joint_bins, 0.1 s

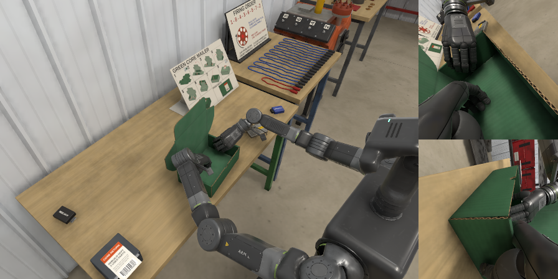R joints 60 20 -37 54 84 -66 -111, 668 -130 827, 60 19 -78, -26 96 3, 3, tips 13 37 124, 23 55 125, 3 55 125, -13 56 121, -29 56 109. L joints 67 7 -43 47 69 -74 -54, 619 33 817, 1 0 -100, -25 97 0, 61, tips 13 -9 124, 20 -88 125, 4 -82 125, -12 -86 122, -27 -88 109. Torso joints 249. Base. Camera 58 548 1796, 50 -50 -71, -71 -71 0

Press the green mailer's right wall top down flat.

127 128 129 129 129 129 128 0 126 115 133 130 134 130 127 131 130 127 130 129 128 129 128 128 128 128 128 128 128 128 123 128 130 128 128 128 128 128 128 128 128 128 128 128 128 128 128 128 128 128
